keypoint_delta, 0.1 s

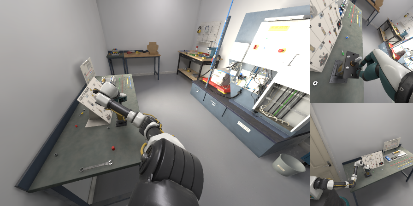R -255 468 625, 1 100 3, 10 -3 99, 2, tips 15 35 124, 16 57 126, 7 45 63, -10 43 56, -22 42 51. Base. Head -74 35. Camera 1510, 1 58 82, 100 -1 0

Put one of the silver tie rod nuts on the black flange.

R500502500500501505499501496t502512497i502489496m500500500r500500500l500500500 E500500
